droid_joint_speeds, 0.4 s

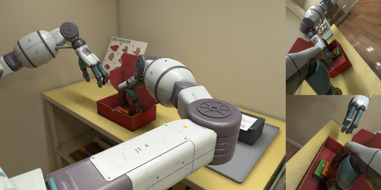R joints 129 16 -88 81 103 -57 -25, 786 198 902, 7 0 -100, 6 100 1, 42, tips 21 23 153, 30 85 155, 6 86 154. L joints 110 65 -51 91 110 -86 -61, 748 403 990, 20 3 -98, -10 99 1, 75, tips 21 -10 153, 30 -105 155, 6 -105 154. Torso joints 273. Base. Camera 141 -510 1377, 66 64 -40, 70 -72 0

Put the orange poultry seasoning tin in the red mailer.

[0.07, 0.01, 0.04, 0.03, 0.03, -0.06, 0.04, 0.62, -0.002, -0.032, 0.004, 0.000, 0.023, 0.003, 0.000, 0.014, 0.002, 0.00, 0.01, 0.00, 0.02, 0.00, 0.01, 0.00, 0.49, 0.002, -0.021, -0.001, 0.000, 0.015, -0.001, 0.000, 0.008, -0.001, 0.002, 0.000, 0.000, 0.000]
